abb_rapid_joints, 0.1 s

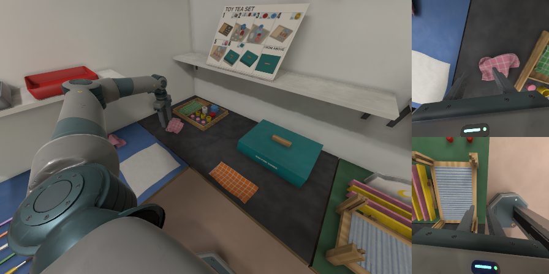R joints 112 79 -99 135 -77 95 -22, 392 -389 982, 0 3 -100, -98 21 1, 36. L joints 96 75 -108 72 -85 80 107, 539 705 847, -1 1 -100, 93 36 -1, 71. Torso joints 646. Base. Head 38 42. Camera 119 52 1378, 58 46 -67, 62 -79 0
T_ROB_R: MoveAbsJ [111.8,79.2,-98.8,134.6,-77.3,94.9,-22.0], vmax, fine, tool0;
T_ROB_R: g_MoveTo 35.8;
T_ROB_L: MoveAbsJ [96.4,75.0,-108.1,71.7,-85.4,79.7,107.3], vmax, fine, tool0;
T_ROB_L: g_MoveTo 71.2;
Set_torso [646.1];
Set_base [0.0,0.0,0.0];
Set_head [38.0,42.1];

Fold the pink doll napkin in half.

T_ROB_L: MoveAbsJ [95.9,73.2,-107.8,69.3,-85.0,79.6,106.6], vmax, fine, tool0;
Set_base [-9.4,0.0,0.0];
Set_head [37.9,42.1];
